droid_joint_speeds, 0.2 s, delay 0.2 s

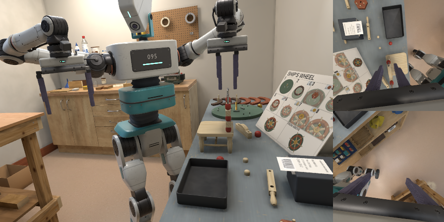R joints 27 106 -6 127 -65 98 -146, 284 -389 246, 0 0 -100, 0 -100 0, 128. L joints 117 22 -104 78 -65 93 8, 509 115 261, 0 0 -100, -70 -71 0, 39. Torso joints 365. Base. Camera 1086 -444 392, -86 45 -25, 48 87 -9

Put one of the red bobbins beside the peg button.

[-0.02, 0.00, 0.02, 0.00, 0.00, 0.00, 0.00, 0.00, -0.05, 0.02, -0.02, 0.05, -0.03, -0.06, 0.02, 0.69, 0.000, 0.000, 0.000, 0.00]
